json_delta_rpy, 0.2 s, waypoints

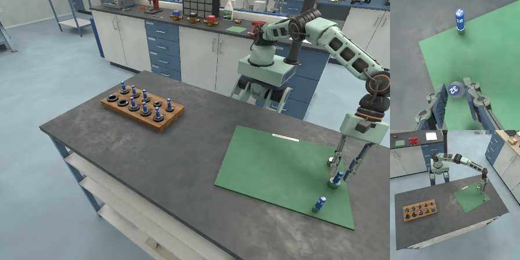R 549 565 74, 40 8 -91, 21 -98 0, 30. Base. Camera 1169 498 617, -57 -50 -65, -66 75 -1

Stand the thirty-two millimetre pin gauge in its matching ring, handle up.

{"arm": {"position": {"x": -0.2, "y": 0.0, "z": 0.5}, "grip": 0.00}}
